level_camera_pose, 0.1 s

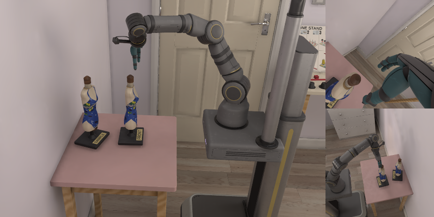R -92 524 1281, 1 100 -1, 2 1 100, 69, tips 12 -1 104, 20 80 105, 6 80 105. Base. Camera 1627, 1 50 87, 100 -3 0
R477631570501600499502501600069t500500500i500500500m500500500 B500500500

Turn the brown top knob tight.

R488625570501600500502500600070t500499500
